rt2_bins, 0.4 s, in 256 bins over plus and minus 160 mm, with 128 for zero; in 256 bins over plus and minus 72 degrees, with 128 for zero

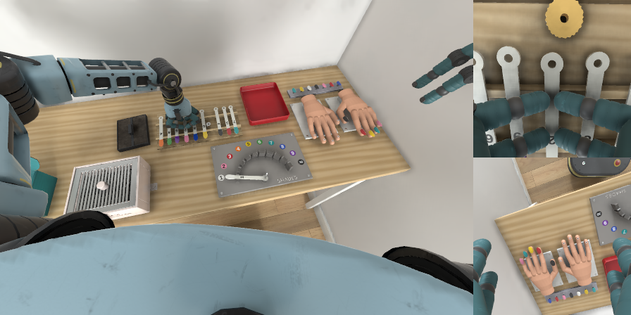R 384 -352 1163, 0 0 -100, 0 100 0, 112, tips 19 -66 131, 19 66 131, -19 66 131, -19 -66 131. L 506 244 831, 0 0 -100, 31 -95 0, 2, tips 19 9 109, 19 -10 109, -19 -9 109, -19 10 109. Base. Head 6 63. Camera 115 6 1373, 45 5 -89, 11 -99 0

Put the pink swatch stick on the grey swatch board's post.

0 128 128 128 128 128 128 0 128 128 128 128 128 128 128 128 128 128 128 128 128 128 142 128 128 128 255 128 127 127 128 130 127 128 129 127 128 127 127 128 128 128 128 128
